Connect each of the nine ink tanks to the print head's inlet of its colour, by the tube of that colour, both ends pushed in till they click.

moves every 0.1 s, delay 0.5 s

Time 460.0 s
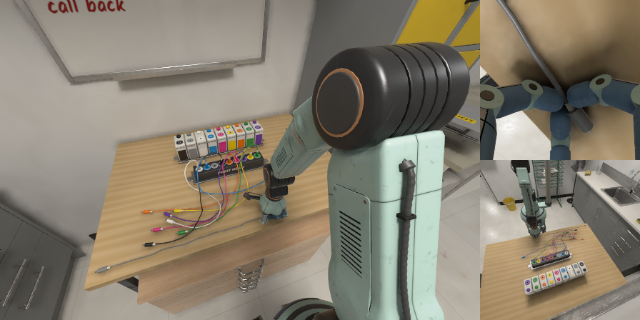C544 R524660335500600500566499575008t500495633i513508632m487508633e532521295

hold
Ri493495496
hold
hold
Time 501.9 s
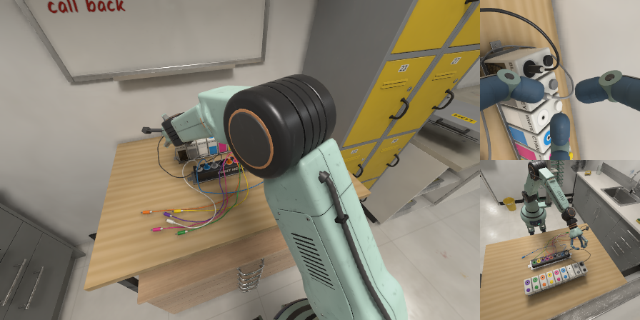C544 R429602395457554573538438568029t500477633i520511633m481511633e508528293

R503503489504490493500
R502502494502495496500
R501502498
hold
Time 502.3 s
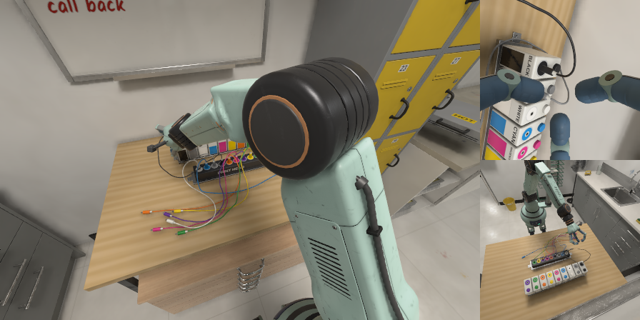C544 R431603385450558565500425567029t500477633i520511633m481511633e513523288

hold
R500500500500500500500
R501501497501497498500
R502502493502495495500
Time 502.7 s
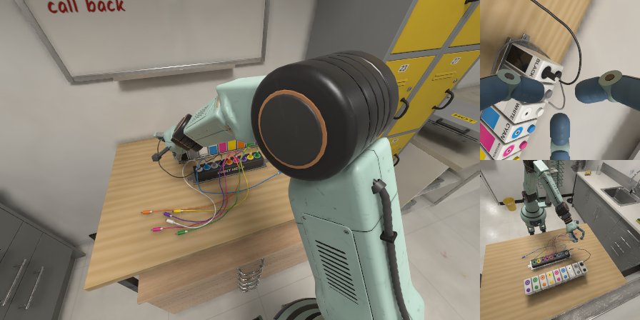C544 R432604380447560560483423562029t500477633i520511633m481511633e515521287

R502502491503493494500
R501502490503492494500
R502502490502491493500
R502502491502491493500
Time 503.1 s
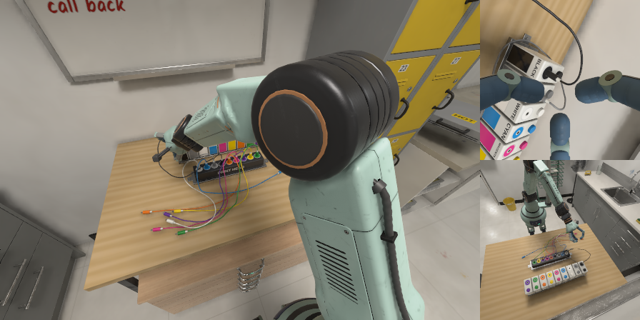C544 R432604380447560560482423561029t500477633i520511633m481511633e515521287

R502502491503491494500
R502502490503491494500
R503504481505483489500
R505508470509471481500
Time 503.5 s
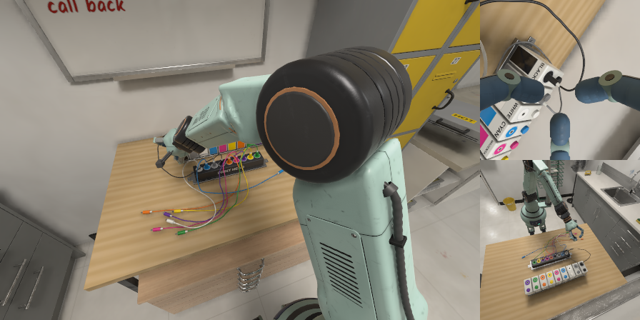C544 R433605375446563557468423555029t500477633i520511633m481511633e516520285

R506511464512464478500
R507513464512463478500
R506516465511462478500
R505519467510462478500
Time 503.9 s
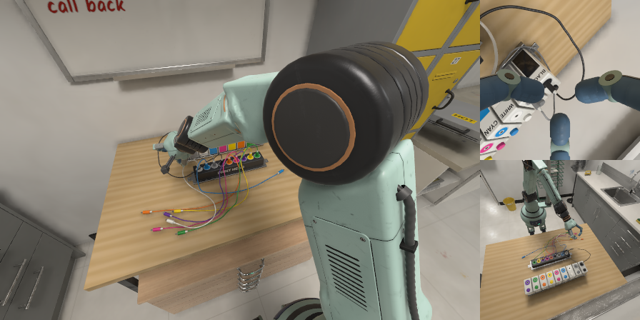C544 R434606371445566551452425545029t500477633i520511633m481511633e517519284

R505521470509462479500
R505522471508461480500
R504524472507460481500
R503525473506460482500
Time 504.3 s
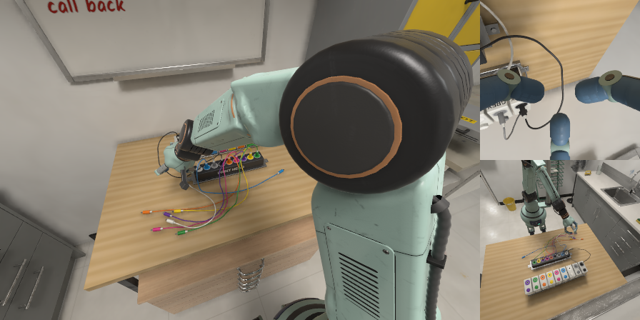C544 R436612355446577535418443497029t500477633i520511633m481511633e520516280

R503525475506460482500
R503525474505459482500
R503524475504460483500
R503524475503461484500
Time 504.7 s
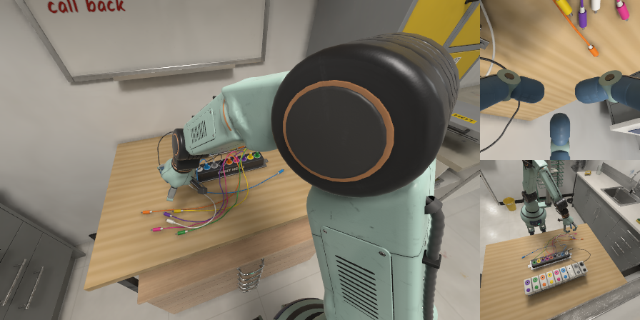C544 R439621341457589517423474441029t500477633i520511633m481511633e518517280

R503523477502466485500
R502519481501473488500
R501514486500481492500
R501509491500489495500
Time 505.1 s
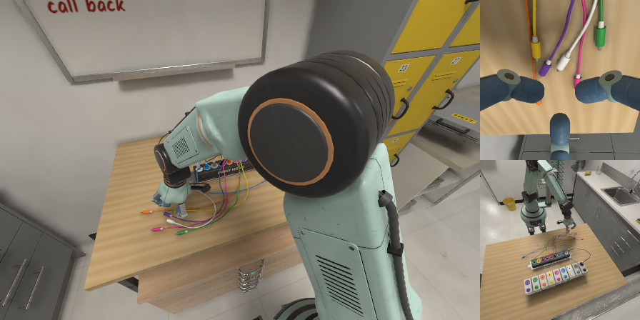C544 R441633329477597504469497405029t500477633i520511633m481511633e512520282

R501504495500495498500
hold
hold
R504507501
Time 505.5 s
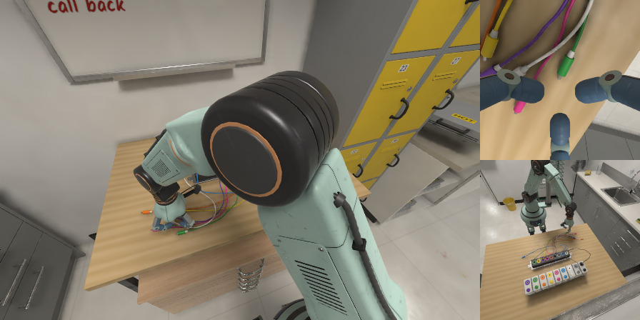C544 R443642319496600500517501401029t500477633i520511633m481511633e503525283

R508515502500500500500
R510523503
R510528503500500499500
R507524502
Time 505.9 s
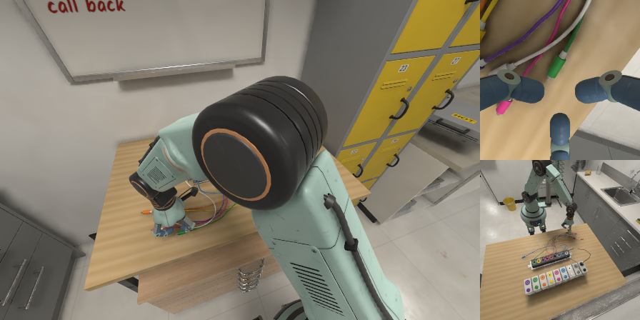C544 R443644317499600500524500403029t500477633i520511633m481511633e501526283

R503517501t500506500i495497500m505497500
R501512500t500502500i499499500m501499500
R500508500t500502499i496498498m504498498
R500505500t500504500i496498500m505497500
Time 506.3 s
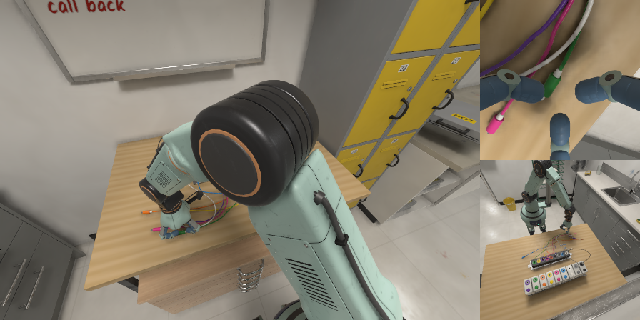C544 R446652318499600500524500403029t500477633i520511633m481511633e500527285

R501504500t500503501m504498500
R501504499i497498501m504498501
R500503499t500503501i496498500m503498500
R500503499
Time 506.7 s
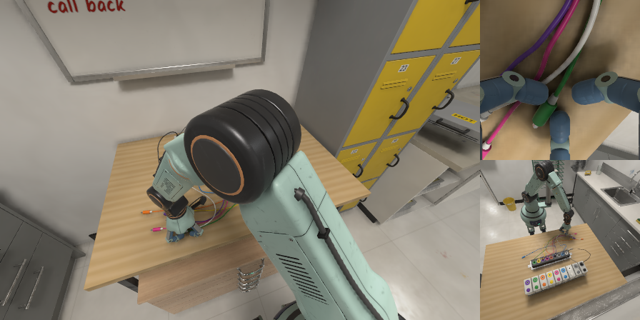C544 R447659319500600500524500403023t500480632i517510633m483510633e497531287

Rt500500501i498499498m503498498
Rt500502499i495497497m506496496
Rt500504498i493496495m508495494
hold
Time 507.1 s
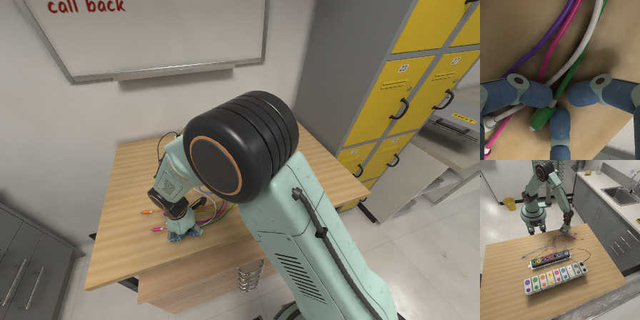C544 R447660319500600501524501403014t500484631i513508633m488507633e496532288

Ri497498498
Ri498499499m504496497
Rt500504499
R501501500
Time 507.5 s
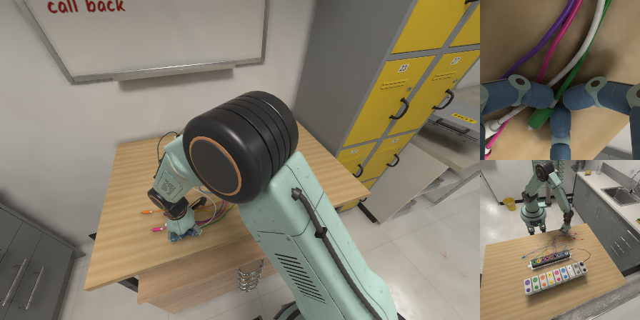C544 R447660319500600501524501403008t500485631i509505631m491506631e496532288

R502497502499501500500
R504490506499503501500
R506480513499509503500t500504498i497498498m505496497
R508473518499516505500t500503499i499499500m502497499
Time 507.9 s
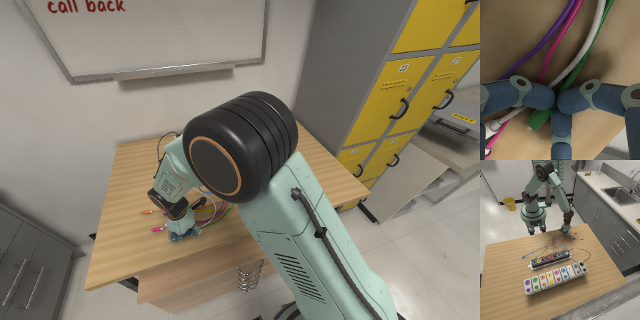C544 R447660319500600501524501403004t500486630i506503629m493506630e496532288

R510470522499524506500t500502500i501500502m501498501
R511470524499530507500i500500501
R512473526498532508500m502497499
R513475528497533509500t500504498i498499499m503497498
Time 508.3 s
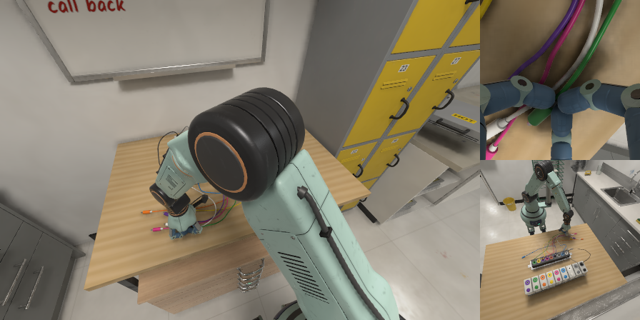C544 R449657321499600500520500402003t500487631i506503629m493505630e498531288

R513478529497533509500i497498498m504496497
R514481531497532508500t500505497i496498498
R515483532496532508500t500506497m505495497
R515484534496533509500t500506496i495497497m506495496
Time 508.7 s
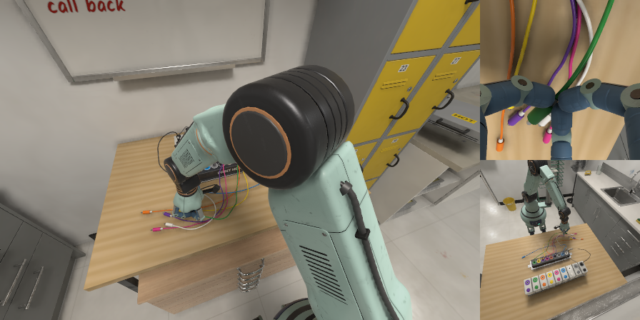C544 R453644331488599501481498402004t500486633i507504631m493505632e507524287

R515485534496532510500t500506496
R515485534495532510500t500507496
R515485535494531510500
R516485536495532511500
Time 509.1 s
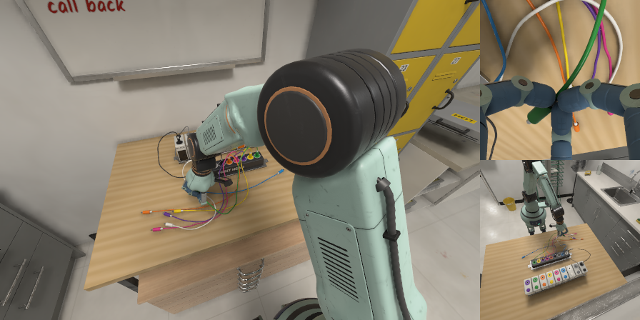C544 R459634344476597504437488423003t500487633i506503631m494505631e516521287

R516485535495532512500i494497497
R516483536494531512500
R517484537494530513500i494497496
R517484538494530514500m506494495
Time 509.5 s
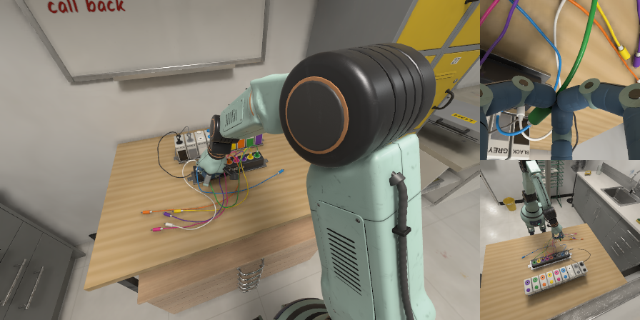C544 R465627360465593512411471463002t500487633i506503631m495505631e522520289

R517484538493530515500
R517485538493530515500
R517486539493529516500
R518487540493529517500
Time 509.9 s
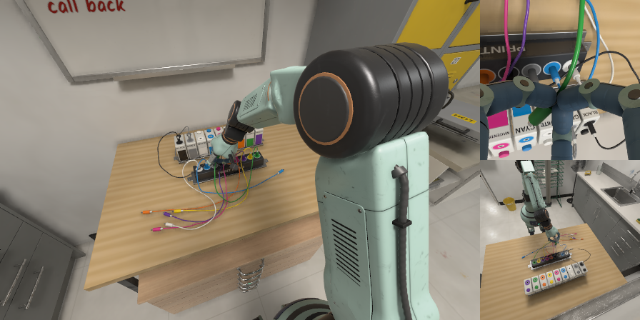C544 R472620376457587522412454510002t500488633i506503631m495505632e526520292

R519489541493528518500
R519491541493527518500
R520493543492527519500
R520495543492526520500
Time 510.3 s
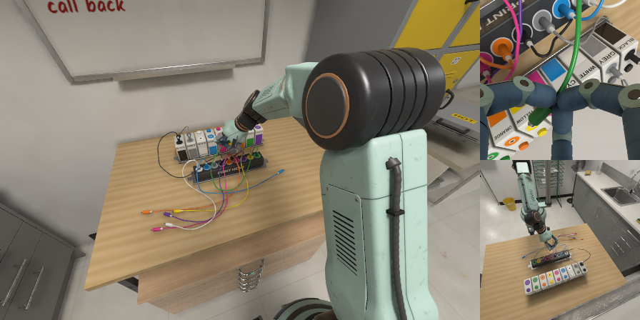C544 R479613393450580534439440551002t500488633i506503631m495505632e530522296

R520496543492525521500
R520497544492525522500
R520500544493524523500
R518505542493523523500
